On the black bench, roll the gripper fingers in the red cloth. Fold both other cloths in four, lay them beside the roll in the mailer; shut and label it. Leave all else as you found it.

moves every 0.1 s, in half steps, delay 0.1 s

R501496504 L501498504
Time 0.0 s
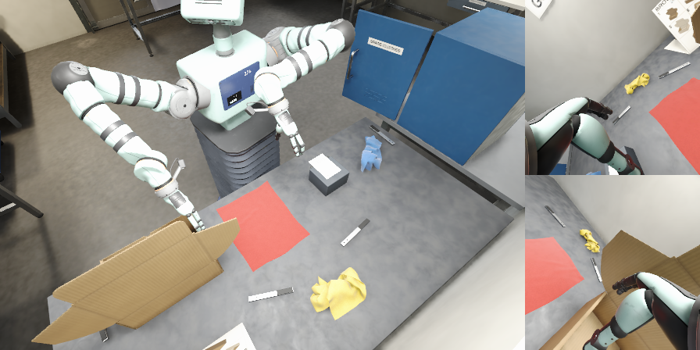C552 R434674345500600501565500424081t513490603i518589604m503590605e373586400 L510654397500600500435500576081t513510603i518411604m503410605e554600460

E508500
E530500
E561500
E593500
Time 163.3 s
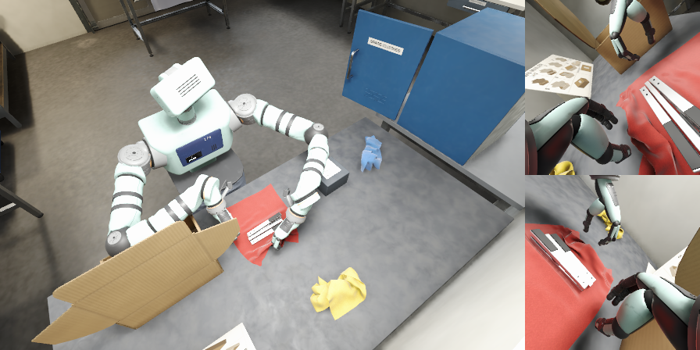C552 R455713355494599509556511418034t512516604i518563605m504563605e384673327 L501717343499600499574502568041t513487604i518434605m503434605e537677429

R476492528504492502500m500503500 L486500491500530500500t500502500i500499500m500499500
R483494521502494503500 L488498494500522500500t500507500i500494500m500493500
R487496513502496503500 L492496496500514500500i500495500
R493496508
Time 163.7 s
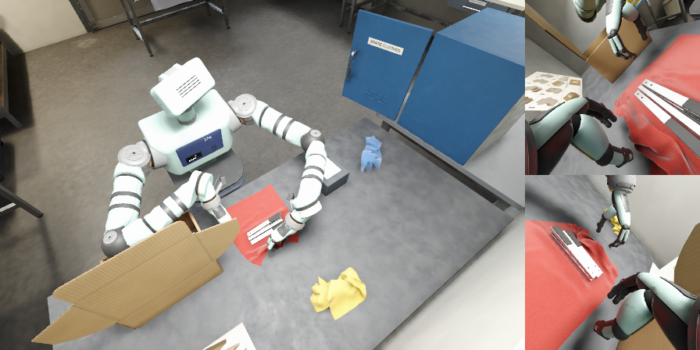C552 R451713359492599511559514421039t512514604i518565605m504565605e382671327 L498717341498600499584502554052t512493604i518428606m503428605e534678423

Li500498500
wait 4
R500496503
hold
hold
R503498498498502497500 L500498503498500501500t500499500
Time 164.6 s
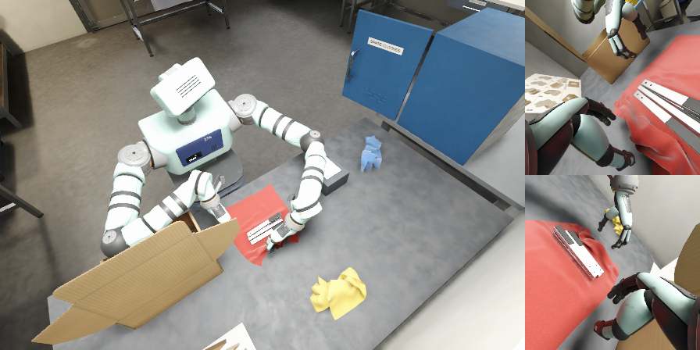C552 R451713359492599511559514421039t512514604i518565605m504566605e382671327 L498717341498600499584502553056t512495604i518426605m503427605e533678423

R508498491494504495500t500503500i500498500m500498500 L504498505497496502500t500497500i500502500m500503500
R515500483488508494500t501504500m500499500 L508498507497492502500t500496500m500501500
R523500477484512492500t501511499i500494499m500497500 L510496507495490504500t501489500i500507500m500504500
R526500475483512491500t500503500i500496500m500496500 L513498507495488504500t500497500i500503500m500504500
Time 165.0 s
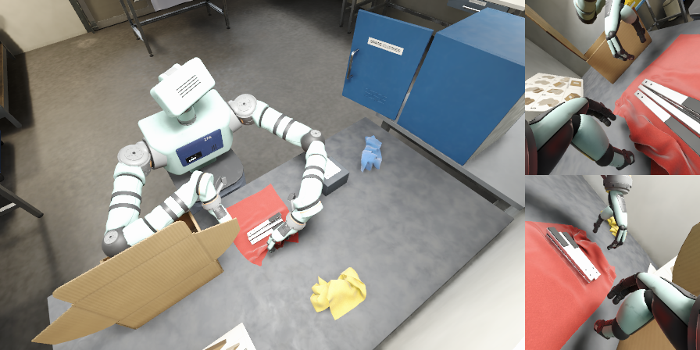C552 R454713356496600505556507417035t513516604i518564605m504564605e385671327 L500718342497600497582505557051t513492604i518428605m503428605e535679426

R528502474481512489500t500503500i500496500m500496500e519516505 L513498507495488506500t500496500i500503500m500502500
R527502472481514489500t500501501i500497501m500496501e518518504 L512496506495488506500t500488498i500508499m500506499
R527502472481514489500i500496501m500496501 L510498507495488504500t500496500i500505500m500504500
R527502472481514489500t500503500i500496500m500495500 L512498509495488504500i500504500m500505500
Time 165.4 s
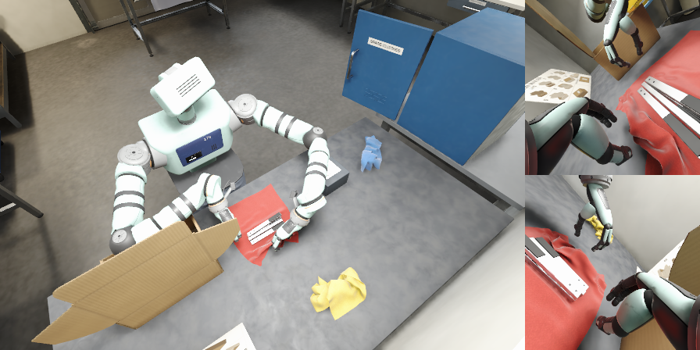C552 R461714349503600492547491412026t513521604i518559605m504560605e389673328 L503718343493599493576510564036t513483604i518435605m503433605e538681431

R527502472480514490500t500504500i500494500m500494500 L513498507495488506500t500500501i500501500m500500501
R527502472481514489500t500504500i500495500m500494500 L512498506495488506500t501490498i500507499m500503500e509502518
R528502471483512491500 L513498507494488505500t500497500i500505500m500504500
R529502472490506493500i500497499m500498499 L512498509494488505500t500498500i500504500m500505500
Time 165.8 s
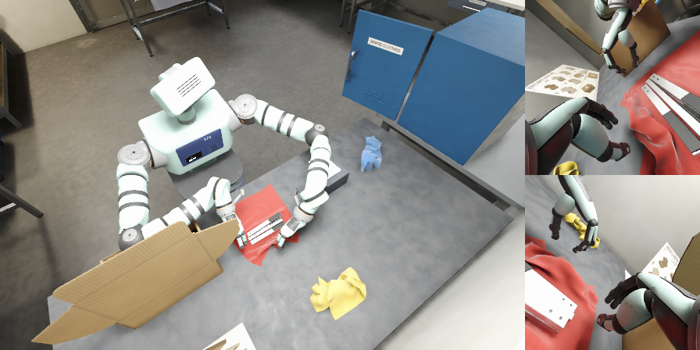C552 R468715342509597478536476410016t513524604i518553606m504553606e395675330 L506718344490599488569516570028t513478604i518440605m503436605e540681436

R529502472t500508498i500494498m500496498 L510498507495488506500t499500501i500503501m500505500
R527502472499500498500t499501500i500499500m500499500 L510496507496488505500i500503500m500505500
R528504471t500503499i500498500m500499500 L510498507495488504500t500497500i500505500m500505500
R529504472t500498501i500503501m500501501 L510500507494486505500t500496500i500504500m500505500
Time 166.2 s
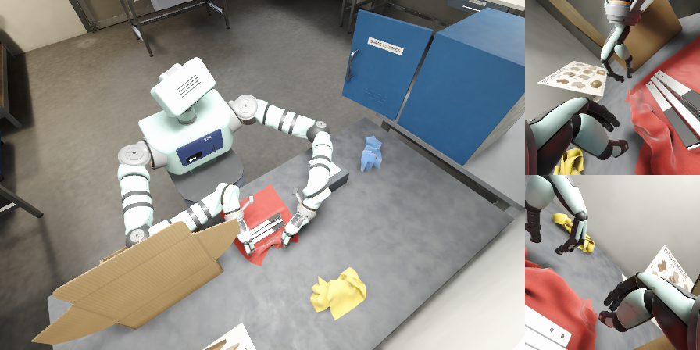C552 R475716335510596474534472410009t513529604i518549605m504551605e397677331 L509718345487598483562521576022t513477605i518444605m503442605e542682441

R528504474 L510502507495488506500t500496500i500504500m500505500
R523506477 L510504507496492505500t500495499i500503499m500502499
R516512485 L510508507498494501500t501487496i499509497m500504498
R507516492 L508512507t500498500i500502500m500501500
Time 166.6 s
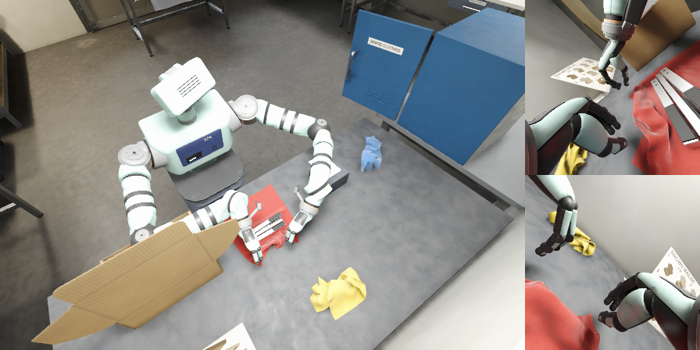C552 R481719329510596474534472410012t513527605i518551605m504551605e399679332 L512719346485597479555526580012t513473604i518449605m503447605e543684445

R500518497 L505514506t501493498i500505499m500503500
R499514498 L504512505t501490496i500506498m500504499
R500508500 L501506502t500505501i500497501m500500501
R498502501 L498500501
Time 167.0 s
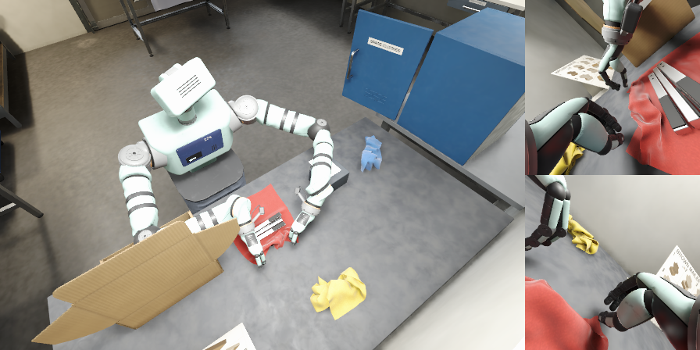C552 R482723328510596474534472410012t513527605i518552605m504551605e400681332 L513723347486597478554526580000t514464601i517455603m503451604e543685446

Lt499509503
hold
Li500499500
hold
hold
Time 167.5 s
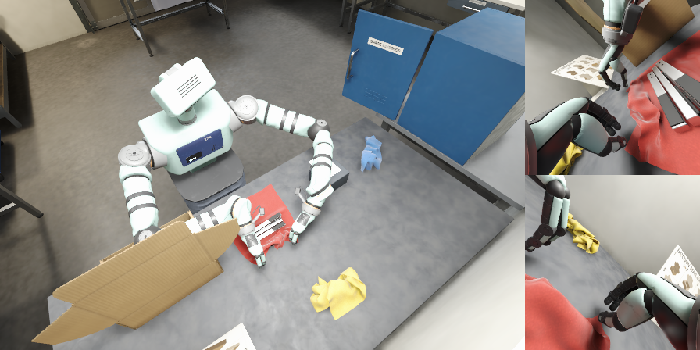C552 R482723328510596474534472410012t513527605i518552605m504551605e400682332 L513723347486597479554526580012t513473605i518449605m503449606e543685446

hold
R496496501
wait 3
R498498501 L498498501
R498500501 L498500501
R497504500 L497504502
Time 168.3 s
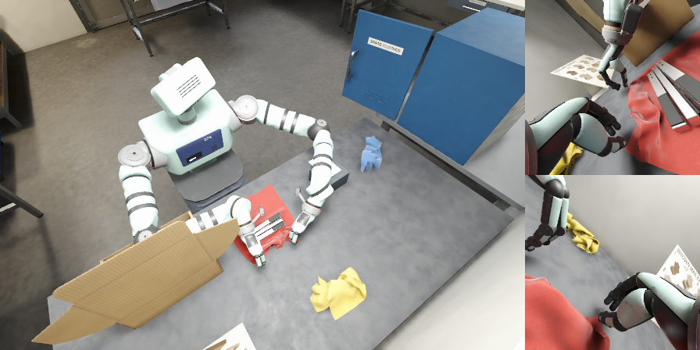C552 R482723328510596474534472410012t513527605i518552605m504551605e399682332 L513723347486597478554526580012t513473605i518449605m503449606e543686446

R497506500 L497506502
R497506500 L498506501
R496508498 L498506501
R496508498 L497506500
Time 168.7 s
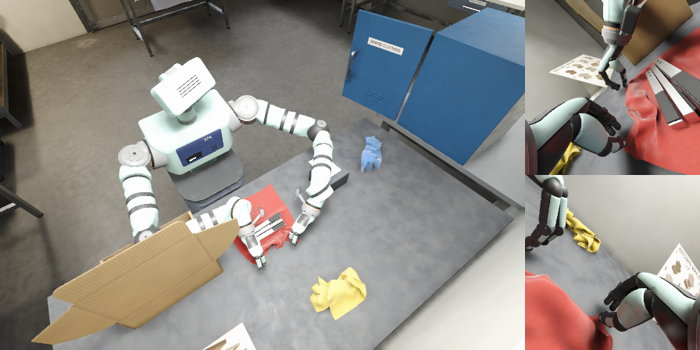C552 R482725327510596474534472410012t513527605i518552605m504551605e399683332 L513725347486597478554526580012t513473605i518449605m503449606e543687446

R496506498 L497506500
R496504498 L500506503
R498502497 L502504503500502500500
R496502495501500502500 L507500502502504499500
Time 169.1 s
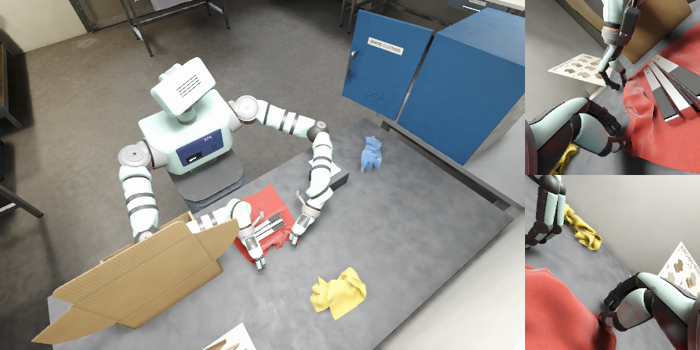C552 R481727327510596474534472410011t513528604i518552605m504551605e399684332 L514727347486597478554526580011t513472604i518449605m503449606e542688446

R496502491t499499500 L508500501502504499500
R494500489503502500500 L510500500502504499500t500503501
R496500491 L510498500503504498500
R496500491t499497501 L510498500503504498500t499504501
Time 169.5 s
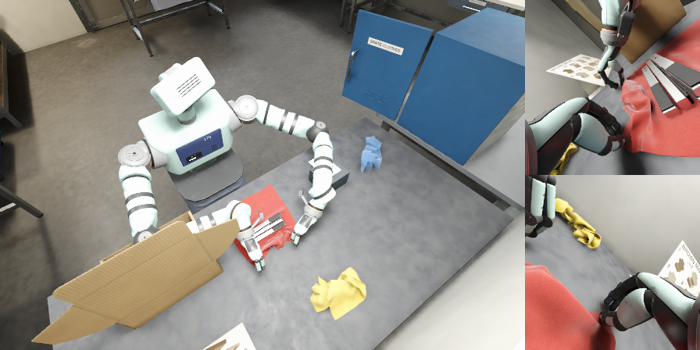C552 R481727325509597476534474410010t513529604i518552605m504551605e398683332 L516727348486597480557524578009t514470604i518449605m503449606e542688445

R494500492 L511498501502504499500t499505501
R494500492501502502500t499496501 L510500503502504499500
R497500492 L510500503500504497500t498505501
R497500492503500500500t499496501 L512500503502504496500
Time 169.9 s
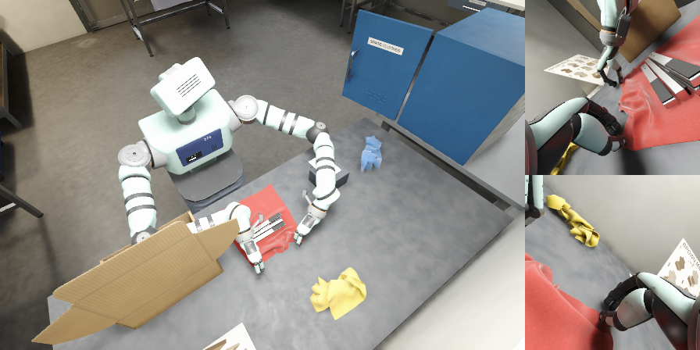C552 R480727323509597476533475409010t513528604i518552605m504551605e397683332 L518727348486597482560523577010t514471604i518449605m503449606e542688445

R494500492t499496501 L512500503503506498500t498506501
R491502492503502500500 L511500504502506499500
R491502492 L509500506502506499500
R491502492501502502500 L509500506502504499500
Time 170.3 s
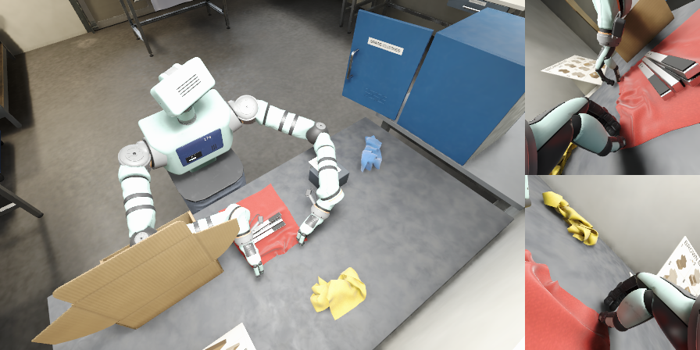C552 R479727322508597478533477408011t513527605i518552605m504551605e396683331 L521727349487598484563521575011t513472604i518449605m503449606e542688444

R493502490 L509500506502504499500t499505501
R494502492501502502500 L510500507503506498500t499505501
R492502493 L509500506503506498500
R491500494503500500500 L506498505502506499500
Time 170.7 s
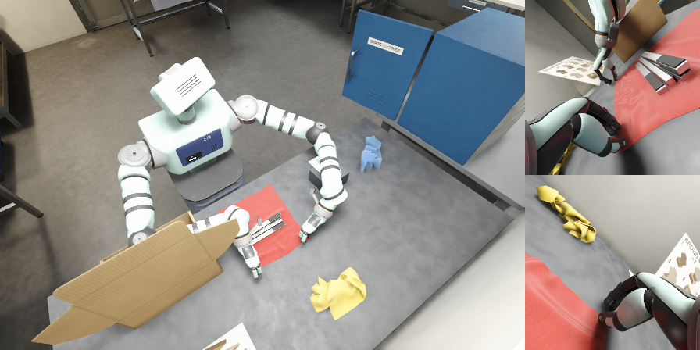C552 R478727320507598479532478408012t513527605i518552605m504551605e395682331 L524727350487598486566519572012t512473604i518449605m503449606e542687443

R492498496 L505496504500504497500
R494492499t498497500e500490500 L501490502
R497484502 L496482501
R498480504t499500500 L494480499t500501500
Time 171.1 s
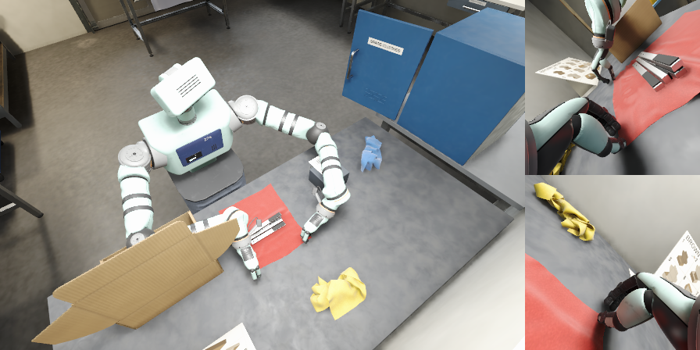C552 R477726319507598481532479408014t512525605i518552605m504551605e394681330 L525726350488598487568518571015t512476605i518449605m503449606e542686443

R498482504t500502500 L494482499t501497499
R498484504t501503500 L494486499t501496499
R498490504 L496490501
hold
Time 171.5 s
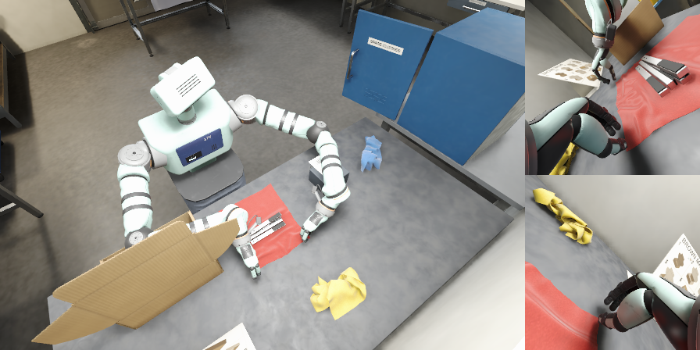C552 R477723320507598480532479408012t512526605i518552605m504551605e394679330 L524723350488598487568518571013t512474604i518449605m503449606e542685443

R498496501
hold
hold
R496496505m500501500 L496496501500502500500t500501500i500499500m500499500
R494494509t500499500i500501500m500502500 L492496499502504499500t500503500i500497500m500497500
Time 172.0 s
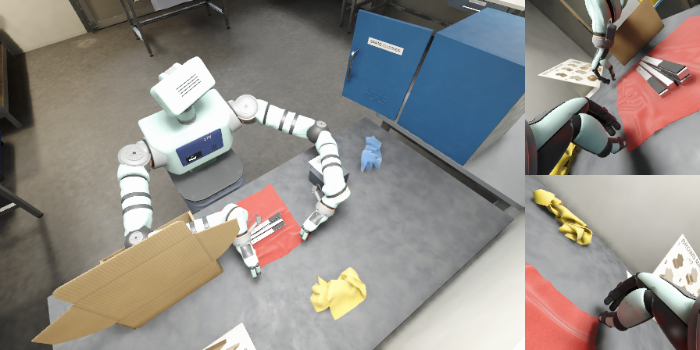C552 R477723320507598480532479408012t513527605i518552605m504551605e394679330 L524723350488598487569518570012t513474604i518449605m503448606e542685443

R494492515503498500500 L486494495504508495500i500496500m500496500
R491490522504496502500t500498500i500502500m500502500 L482494493504510495500i500497500
R491490524504496502500 L480494493505512494500t500504500i500496500m500496500
R491490524504496502500t500498500i500502500 L480494493505512494500t500502500m500498500
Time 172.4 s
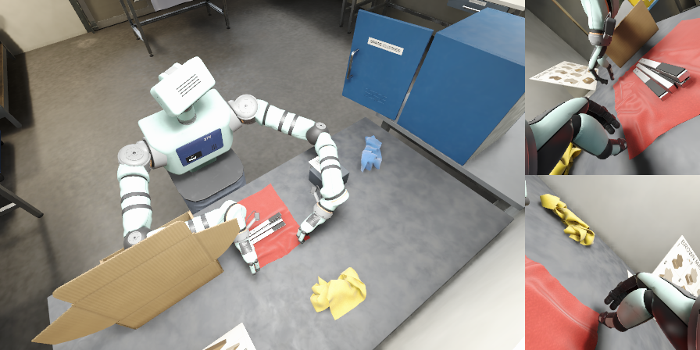C552 R476721324507598483534482408015t512526605i518553605m504554605e394678330 L521722349491599491574513566020t512477604i518445605m503444606e541683439

R491488524504496502500m500501500 L480494493505512494500t500505500i500495500m500495500
R491488527504496502500t500498500i500502500m500502500 L482494493505512494500t500502500i500498500m500498500
R489490526504496502500 L480494493505512494500t500506500i500494500m500494500
R488490524504496502500t500498500 L480494493505512494500t500502500i500498500m500498500
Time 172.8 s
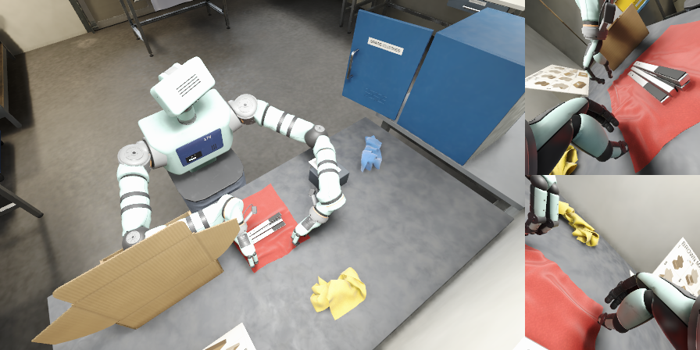C552 R474720330506599486538485409019t512524605i518555605m504555605e393677330 L517722347495600496581507559027t512480604i518440605m503440606e538682433

R485490527506496501500i500501500m500501500 L478494491504512495500t500507500i500494500m500493500
R482490529507494502500t500498500i500502500m500502500 L477496490504510495500t501502500i500499500m500498500
R478490530506492505500t501498500i500502500m500502500 L473498488t501507500i500494500m500494500
R473488531508492507500 L468500484t500502500i500498500m500499500
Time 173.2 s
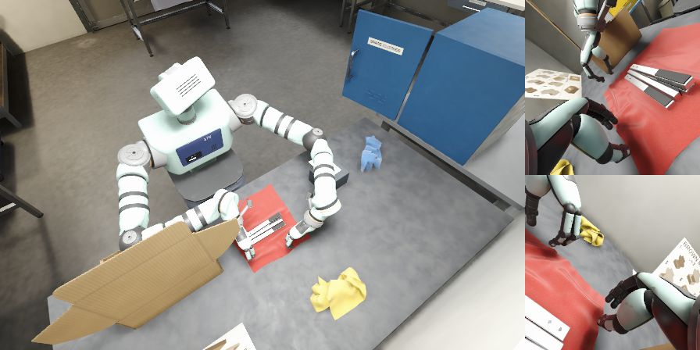C552 R471718336504599490542489410022t512522605i518557605m504557605e391675329 L512722344498600499585502553037t513485604i518436605m503435606e536681428

R473488531509492506500t500498500i500502500m500502500 L467500483t500506500i500494500m500494500
R473490531508492504500 L467502483t500502500i500498500m500499500
R473490531508494504500t500497500i500503500m500503500 L468504484t500506500i500494500m500494500
R475490529509494506500t500498500i500501500m500501500 L468504484t500502500i500499500m500499500e486498478
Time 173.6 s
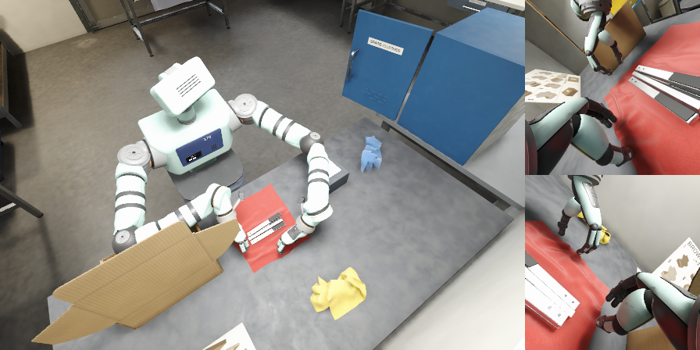C552 R465716343502600496547496412026t513520605i518559605m504559605e388673328 L505723340498600499585502553046t513490604i518431605m503431606e533682423

R475490529509492506500t500497500i500503500m500503500 L472504486t500505500i500495500m500495500
R473490531508492507500i500501500m500501500 L479504489
R474490532506492505500t500497500i500503500m500503500 L486504495
R474490532508492504500t500498500i500501500m500501500 L493506500
